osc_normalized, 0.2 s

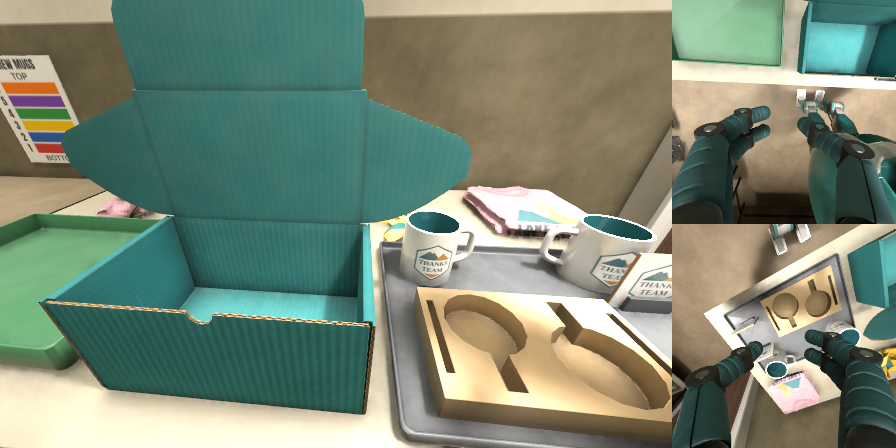R 374 -251 310, 3 1 -100, 38 92 3, 46, tips 0 -32 145, 12 31 146, -12 31 146. L 288 310 348, 1 0 -100, 0 -100 0, 29, tips 0 24 145, 12 -23 146, -12 -23 146. Base. Head 6 29. Camera 199 9 279, 87 9 -48, 10 -100 0

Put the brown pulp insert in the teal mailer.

[-0.029, -0.017, 0.003, -0.008, 0.025, 0.013, 0.27, 0.000, 0.000, 0.000, 0.000, 0.000, 0.000, 0.000, 0.000, 0.000, 0.000, 0.000, 0.000, 0.000, 0.000, 0.000, 0.53, 0.000, 0.000, 0.000, 0.000, 0.000, 0.000, 0.000, 0.000, 0.000, 0.000, 0.000, 0.000, 0.000, 0.000]
